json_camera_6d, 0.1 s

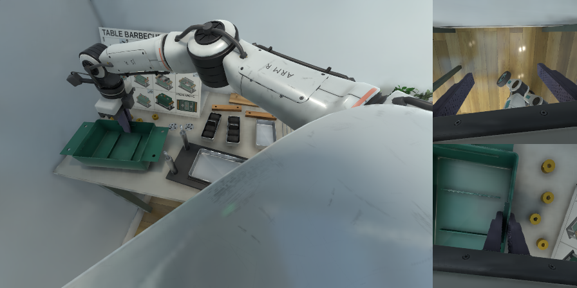R -333 -63 584, -20 53 82, 9 -83 56, 11. L -516 294 136, 0 57 82, 7 -82 57, 128. Base. Head -36 55. Camera 1294, 0 -57 -82
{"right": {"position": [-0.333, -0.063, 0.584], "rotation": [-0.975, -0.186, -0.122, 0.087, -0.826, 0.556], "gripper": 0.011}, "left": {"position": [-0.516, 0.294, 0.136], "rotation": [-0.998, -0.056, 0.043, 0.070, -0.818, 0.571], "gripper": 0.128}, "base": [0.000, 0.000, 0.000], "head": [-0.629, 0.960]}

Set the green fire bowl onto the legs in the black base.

{"right": {"position": [-0.333, -0.092, 0.540], "rotation": [-0.974, -0.190, -0.123, 0.088, -0.817, 0.570], "gripper": 0.000}, "left": {"position": [-0.515, 0.295, 0.135], "rotation": [-0.998, -0.056, 0.042, 0.070, -0.819, 0.570], "gripper": 0.128}, "base": [0.000, 0.000, 0.000], "head": [-0.627, 0.959]}
